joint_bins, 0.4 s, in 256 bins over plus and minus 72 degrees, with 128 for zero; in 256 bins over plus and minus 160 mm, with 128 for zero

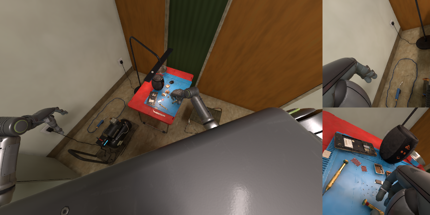R joints 7 16 94 27 -65 -17, 589 -319 19, 0 0 -100, 95 32 0, 9, tips 21 37 128, 21 75 129, 7 52 89, -12 48 79, -26 47 71. L joints 8 43 115 36 -80 19, 568 452 201, 0 0 -100, -100 0 0, 114, tips 18 13 147, 28 -124 148, 8 -124 149, -12 -48 78, -26 -47 71. Torso joints 531. Camera 118 -22 804, 49 -18 -85, -33 -94 0

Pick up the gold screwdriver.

128 128 126 128 130 127 20 128 128 128 128 128 128 128 128 128 128 128 128 128 128 128 128 128 128 128 128 128 255 128 128 128 128 128 128 128 128 128 128 128 128 128 128 128 128
